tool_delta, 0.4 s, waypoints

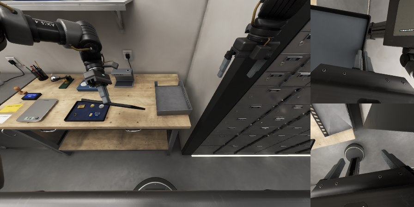R 319 226 362, 0 100 0, 100 0 0, 110. L -211 325 310, 32 66 -68, -13 -68 -72, 6. Camera 1534, 0 74 67, 100 0 0

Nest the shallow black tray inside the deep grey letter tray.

R500502501500500500500 L594487499503504496494
